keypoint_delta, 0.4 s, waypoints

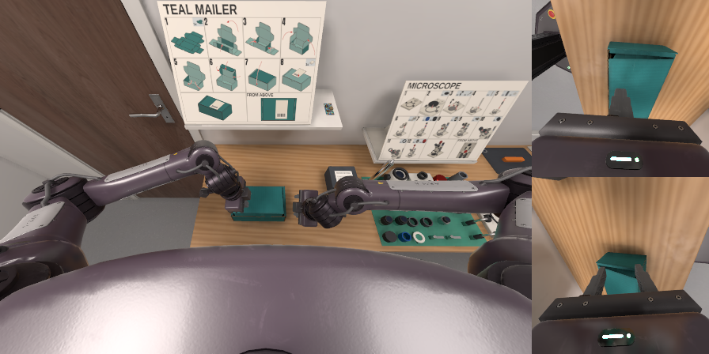R 117 619 234, -17 90 41, -5 41 -91, 52. L -77 621 240, 21 98 3, 2 -4 100, 0. Base. Head 0 60. Camera 755, 0 87 50, 100 0 0

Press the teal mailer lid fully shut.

R542516481510470527510485554 L504515501500500502500500493 B500499500 E500500
